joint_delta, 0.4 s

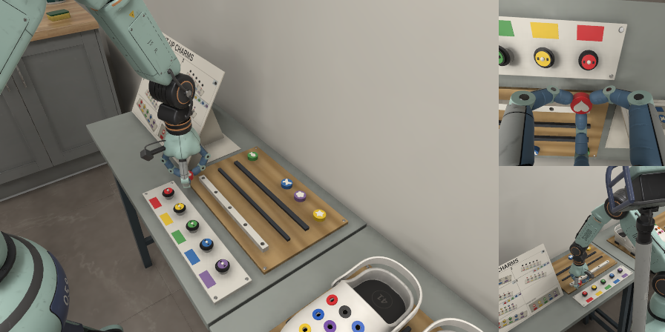R joints -24 33 115 -7 26 -42, 391 180 44, 1 0 -100, 32 95 0, 28, tips 0 -23 132, 19 10 132, -19 10 132. Torso joints 287. Base. Camera 240 -521 640, 33 71 -63, 90 -43 -2

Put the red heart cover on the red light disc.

R479478562490464536496t500500500i498499499m502499499
